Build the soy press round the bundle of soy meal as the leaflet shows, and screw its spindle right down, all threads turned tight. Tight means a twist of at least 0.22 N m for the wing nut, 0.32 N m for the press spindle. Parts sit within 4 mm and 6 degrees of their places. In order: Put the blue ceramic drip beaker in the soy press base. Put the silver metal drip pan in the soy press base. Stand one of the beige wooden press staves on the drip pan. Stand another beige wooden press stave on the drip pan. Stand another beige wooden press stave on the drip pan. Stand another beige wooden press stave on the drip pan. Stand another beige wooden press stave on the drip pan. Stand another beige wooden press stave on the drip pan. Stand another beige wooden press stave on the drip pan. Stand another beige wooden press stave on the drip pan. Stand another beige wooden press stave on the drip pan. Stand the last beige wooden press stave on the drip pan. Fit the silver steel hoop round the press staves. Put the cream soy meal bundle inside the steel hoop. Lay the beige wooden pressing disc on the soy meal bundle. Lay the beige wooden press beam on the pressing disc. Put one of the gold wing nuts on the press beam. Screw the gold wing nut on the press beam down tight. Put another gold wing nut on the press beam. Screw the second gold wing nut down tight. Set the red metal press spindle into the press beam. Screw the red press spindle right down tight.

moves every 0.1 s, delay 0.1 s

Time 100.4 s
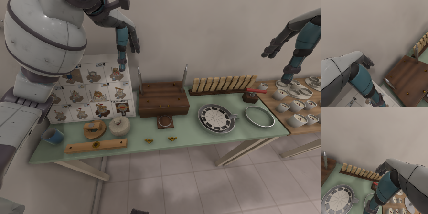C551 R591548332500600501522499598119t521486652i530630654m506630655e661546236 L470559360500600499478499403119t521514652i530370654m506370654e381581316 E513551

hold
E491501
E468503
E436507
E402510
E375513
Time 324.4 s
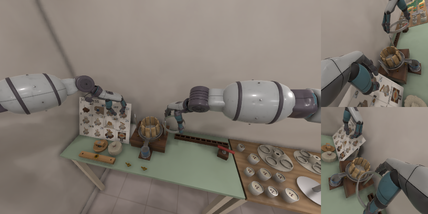C539 R516618368497600500454499589119t521484651i530631653m506630655e637545297 L432622389500600500416500447020t522462653i533422654m509422655e344549287 E506538

R451471528501496501500e459485533
R449480529501496501500e455490532
R449493529501496501500e453499531
R456518526501496500500e458513526
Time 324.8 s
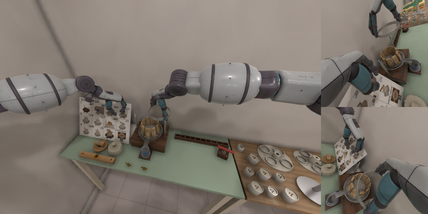C539 R494608380497600500449498586119t521484651i530631653m506631655e619539312 L432622389500600500416500447020t522462653i533422654m509422655e344549288 E506538

R466541520501497500500e466526520
R480553512e478532512
R491554505501499501500e488533505
R499544501e495527501
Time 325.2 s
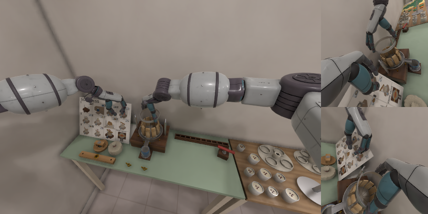C539 R482621387497600500445499584119t521484651i530631653m506631655e604547321 L432623389500600500416500446020t522462653i533422654m509422655e344549287 E506538

R501530499
R501516499
hold
hold
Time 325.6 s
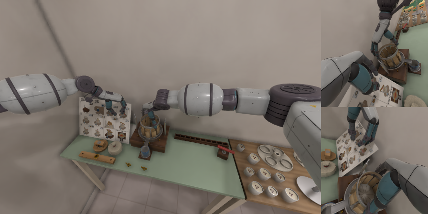C539 R481635388496600501445497583119t521484651i530631653m506631655e601556321 L432622389500600500416500447020t522462653i533422654m509422655e344549287 E506538

hold
hold
R501500500
hold
hold
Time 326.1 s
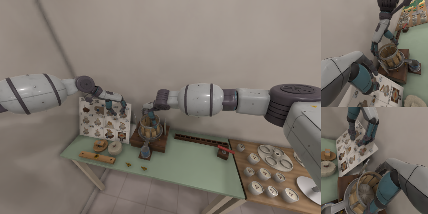C539 R481635388496600501445497584119t521484651i530631653m506631655e602556321 L432623389500600500416500447020t522462653i533422654m509422655e344549287 E506538

hold
R500500499i499490503m501491501
R500501499
R500503499
R500504499
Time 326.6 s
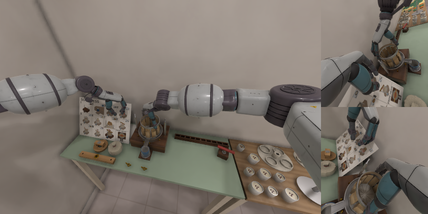C539 R481636387496600501445497584119t521484651i530631653m506631655e602556321 L432623389500600500416500447020t522462653i533422654m509422655e344549287 E506538

R499505500
R499506500
R500506500
R500505499
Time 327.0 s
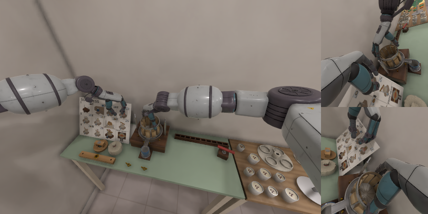C539 R481639387496600501445497584119t521484651i530631653m506631655e601558321 L432623389500600500416500447020t522462653i533422654m509422655e344549287 E506538

R500504500
R500505500
R500506500
R500506499
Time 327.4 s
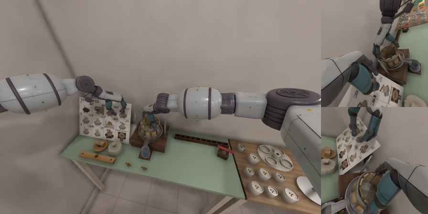C539 R481641387496600501445497584119t521484651i530631653m506631655e601559321 L432623389500600500416500447020t522462653i533422654m509422655e344549287 E506538

R500505500
R500505500
R500504500
hold
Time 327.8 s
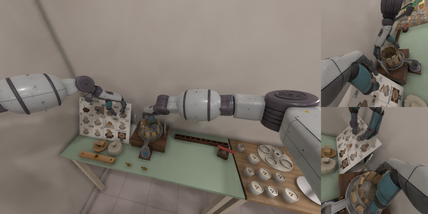C539 R481643387496600501445497583119t521484651i530631653m506631655e601561321 L432623389500600500416500447020t522462653i533422654m509422655e344549287 E506538

R500499500
hold
R500500500
hold
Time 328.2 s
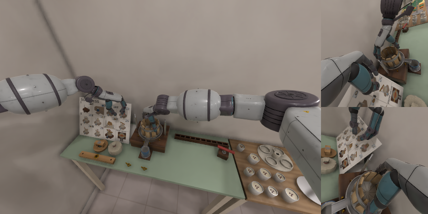C539 R481643387496600501445498584119t521484651i530631653m506631655e601561321 L432623389500600500416500447020t522462653i533422654m509422655e344549287 E506538

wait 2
Rt500508502i500495502m501495501
Rt499500500i500499500m500499500
Rt500499500i500500499m500501500
Ri500501499m500501499
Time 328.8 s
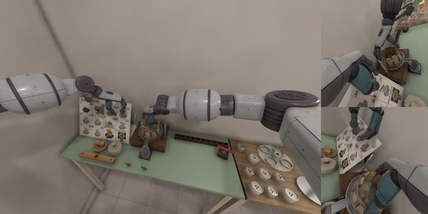C539 R481643387496600501445497584119t521484651i530632653m506631655e601561321 L432623389500600500416500447020t522462653i533422654m509422655e344549287 E506538

Rt500501500i500504498
Rt500501500i500507497m500502499
Rt501498499i500507496m500505497
Rt501491496i500507494m500508495
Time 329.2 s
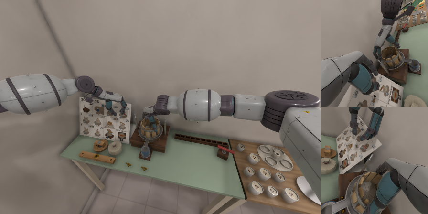C539 R481643387496600501445497584119t521481650i530632652m506633654e601561321 L432623389500600500416500447020t522462653i533422654m509422655e344549287 E506538

Rt501491495i500511490m500510493
Rt500493495i500514489m500510493
Rt500498498i500510494m500505496
Rt500500499i500503499m500501499
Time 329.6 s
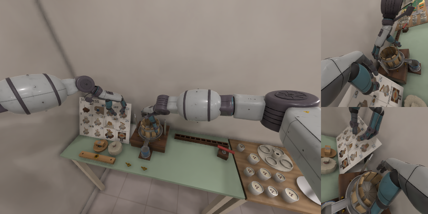C539 R481643387496600501445497584119t522472644i530646642m506644646e601561321 L432623389500600500416500447020t522462653i533422654m509422655e344549287 E506538

R500496500t500501500i500498502m500498501
R500488500i500497503
R500481500i500497503m500499501
R500479500i500497502
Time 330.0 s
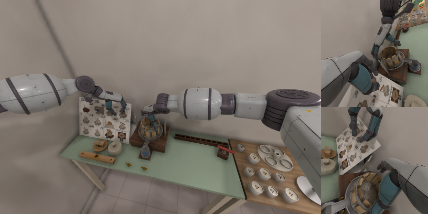C539 R481640387496600501445497584119t522472644i530645644m506643646e601560321 L432623389500600500416500447020t522462653i533422654m509422655e344549287 E506538

R500484500
R500492500
hold
hold
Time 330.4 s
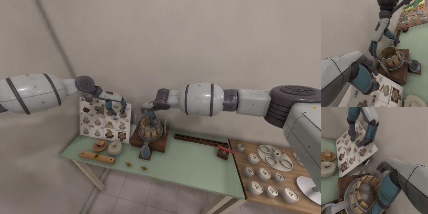C539 R481634387496600501445497584119t522473644i530643646m506643646e602557321 L432623389500600500416500447020t522462653i533422654m509422655e344549288 E506538

hold
Rm500499500
Rt500503502i498497503m500479502
R500500500t502508505i494492505m500437489
Rt503511506i493486507m502421462
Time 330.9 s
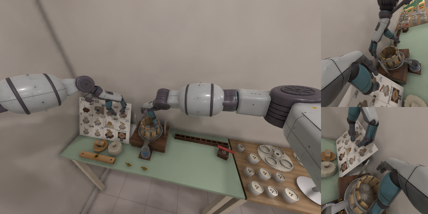C539 R481634387496600501445497584119t521474645i529642646m506638647e602557321 L432623389500600500416500447020t522462653i533422654m509422655e344549287 E506538

Rt501512506i495490505m503439447
Rt499508503
Rt498504502m501493482
Rt498500500i499500500m500499495
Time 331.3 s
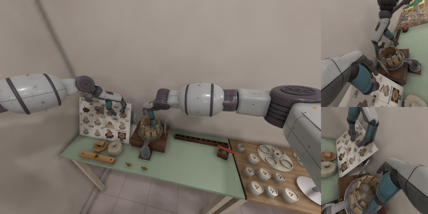C539 R481634387496600501445497584088t523485651i522631652m508557603e602557321 L432623389500600500416500447020t522462653i533422654m509422655e344549287 E506538

Rt499499500m500500498
R500499500t500499500 L500498500
R500497500 L498492500
R500493500 L495484501
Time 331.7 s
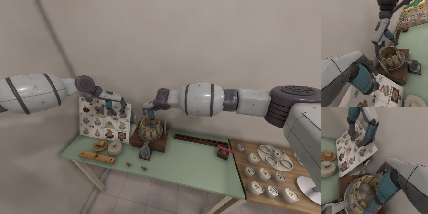C539 R481634387496600501445497584085t521486652i521630653m508555593e602557321 L432622389500600500415500447020t522462653i533422654m509422655e344549287 E506538

R500488500e500490501 L488471501
R500483500e501486501 L482459502
R500478500 L478452502
R500477499 L477451502
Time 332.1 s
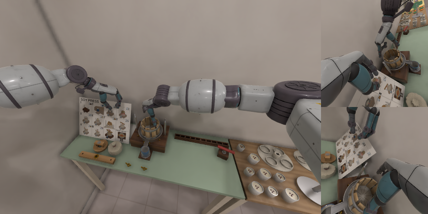C539 R481628387496600501445497584085t522486652i521630653m508554593e603553321 L426608390500600500416500446020t522462653i533422654m509422655e342546284 E506538

R500476500 L476453503e497487494
R500476501 L478458504
R500476501 L483471503
R498479500499500500500t500506502i500498501 L489486501
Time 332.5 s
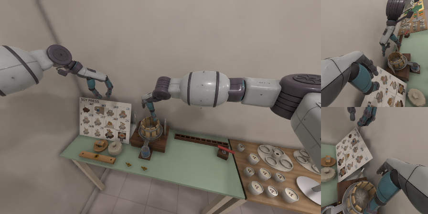C539 R481618387496600501445497583085t522486652i521630653m508554593e603548321 L417589391500600500415501447020t522462653i533422654m509422655e340542281 E506538

R488483497499497499500t500510502i500495502e492487504 L494494501
R479492492499493499500t500512501i500492502e485490507
R473503490499492499500t500512500i500490501
R471511490499492499500t500509499i500491500
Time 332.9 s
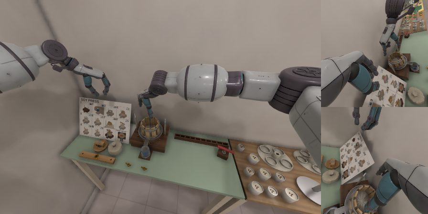C539 R475613385497600500440499580069t522498654i522620655m508554593e600543322 L415587391500600500416500446020t522462653i533422654m509422655e340541281 E506538

R471515489499491498500t500509500i500493499
R473516489499491498500t500509500i500493499
R473518489499492499500t500511500i500491500e478507507
R473519489499492499500t500511500i500490500
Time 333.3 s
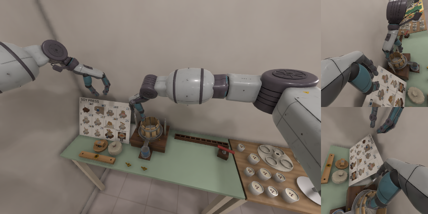C539 R465618381500600498431501573055t522508653i522612655m508554593e591546326 L415587391500600500416500447020t522462653i533422654m509422655e340541280 E506538

R474519490499492499500t500510500i500489500
R474520490499492499500t500509500i500489500 L500500500
R474520490499492499500t499508500i500489500
R474519490500492499500t500499500i500498500e475508505
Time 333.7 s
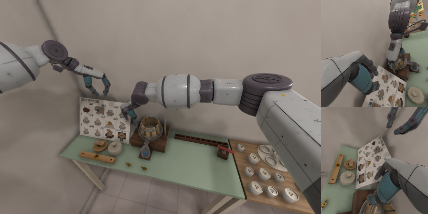C539 R452628376503600496422504563033t522522653i522597655m508554593e581551329 L415587392500600500416500446020t522462653i533422654m509422655e340541281 E506538

R474519490500492499500t500506499i501492499m500500497e475508505
R474519489500492498500t500500499i500497500m500500499
R474521489499492498500i500498500m500500501
R474519490500492499500t500506499i500493499m500500499
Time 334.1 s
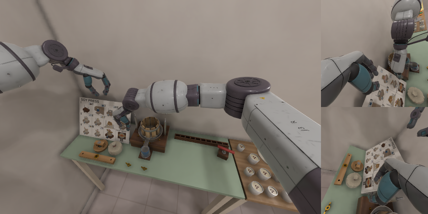C539 R442635372505600496416507554026t521526653i522590654m509554591e570555331 L415587391500600500416500447020t522462653i533422654m509422655e340541281 E506538

R475520491500493499500t500500501i500499500m500500501
R476522490500493499500t500501501i500498500
R476522490500493499500t500498501i500504501e474512500
R477523491500493499500i500502500e475515499
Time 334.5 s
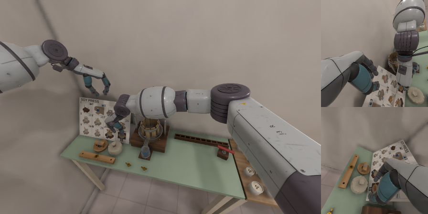C539 R432644368508600496411509545025t521526653i522588654m509554592e559561331 L415587391500600500416500447020t522462653i533422654m509422655e340541281 E506538

R480524492500494499500e480529495
R483524492500495499500e485541492 L500501500
R488521495500496499500e489540491
R492518497501497500500e493533491
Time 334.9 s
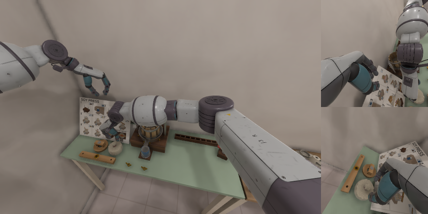C539 R422655364510599496407511536026t521526653i522590655m509554593e550572330 L415587391500600500416500446020t522462653i533422654m509422655e340541281 E506538

R497512499e497524493
R499507499e499516495
R500504499500500500500e499509497
hold
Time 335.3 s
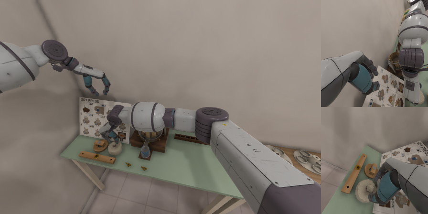C539 R421659364510599497407511534026t521526653i522590655m509554593e548583327 L415587391500600500416500446020t522462653i533422654m509422655e340541281 E506538

hold
hold
hold
hold
R500504500e499507498
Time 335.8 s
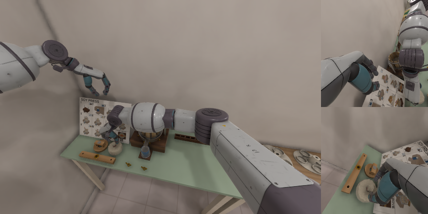C539 R421660364511599497407511534026t521526653i522590655m509554593e548584326 L415587392500600500416500447020t522462653i533422654m509422655e340541281 E506538

R499510499e499515495
R499516498e498522492
R500518500t500503500i500499500e498519493
R500517500501500500500t500506500i500496500
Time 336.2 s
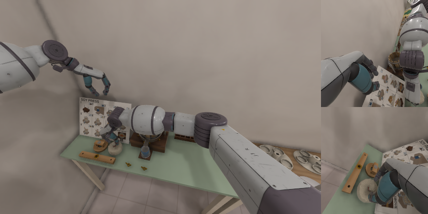C539 R421663363511599497407511534026t521526653i522590655m509554593e548589324 L415587391500600500416500447020t522462653i533422654m509422655e340541281 E506538

R500512500
R500506499t500505500i500496500
Rt500504500i500496500
Rt500504500i501496500
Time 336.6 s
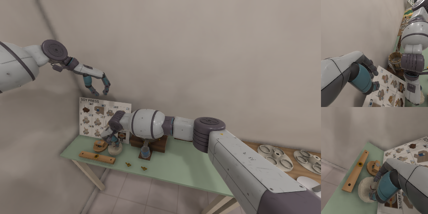C539 R421668363510599498407511534018t522532653i522586655m509554593e547593323 L415587391500600500416500447020t522462653i533422654m509422655e340541281 E506538

R500501500t500504500i501496500
Rt500504500i501496500
Rt500504500i500496500
Rt500499500i500496500
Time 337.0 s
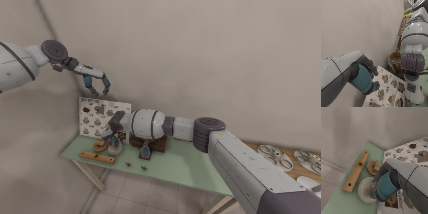C539 R421668363510599498407510534012t522536653i523582655m509554593e547593323 L415587391500600500416500446020t522462653i533422654m509422655e340541281 E506538

Ri500496500
Rt500506498i500496499
Rt501516496i502488496m500500497
Rt502524493i503480493m500499496
Rt502524493i504479493
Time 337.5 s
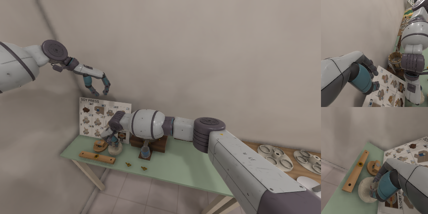C539 R421668363510599498407511534008t522538653i523579654m509554591e547593323 L415587391500600500416500447020t522462653i533422654m509422655e340541281 E506538

R500498500m500500496
R500489500m500500496
R500477501t502521493m500500496
R500460501i502479493m500500496
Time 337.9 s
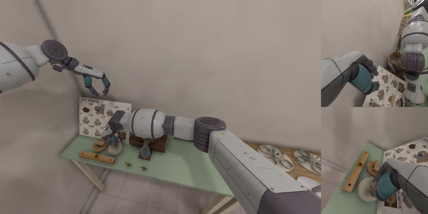C539 R421666363511599498407511534006t521540653i525579654m509554586e548592323 L415587391500600500416500447020t522462653i533422654m509422655e340541280 E506538

R502448501e507473510
R504440502t504520493m500500496e509467511
R507436503499501500500e510466511
R511436504499503500500m500501497e512467510
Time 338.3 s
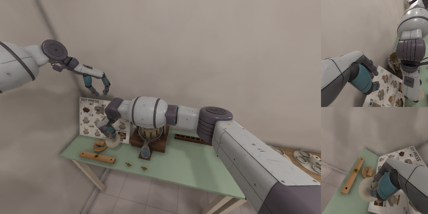C539 R422644364510599498407510534005t521540653i523579654m509554582e551583327 L415587391500600500416500446020t522462653i533422654m509422655e340541281 E506538

R515436507499504499500e515467508
R523439510499505499500e520467506
R530444513500506500500m500501499e526469504
R542456518500509500500e535476501
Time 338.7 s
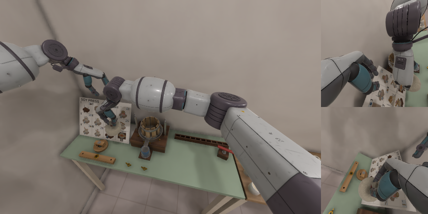C539 R428621366510599497408511539006t521540653i523579654m509555580e558569330 L415587391500600500416500447020t522462653i533422654m509422655e340541281 E506538

R551468521499511500500e541483498
R557484523499512500500e544491494
R559497524499513500500e545497491
R559506525500513499500e544502489
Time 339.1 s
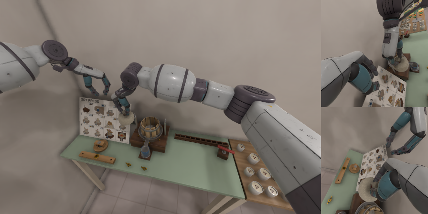C539 R452607376509599496417510554006t521540653i523579654m509556579e575562329 L415587392500600500416500447020t522462653i533422654m509422655e340541281 E506538

R558512524500513499500e542505488
R555518523500512499500e538507486
R549522519500510500500e532509486
R531523512500507500500
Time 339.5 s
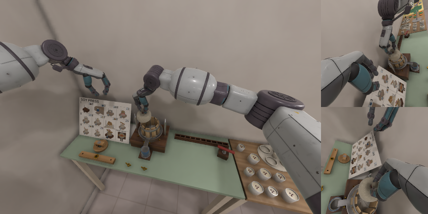C539 R473612385509599494427510567006t521540653i523579654m509556579e593564324 L415587391500600500416500447020t522462653i533422654m509422655e340541280 E506538

R514521505
R502512501
R499503500
R499500499
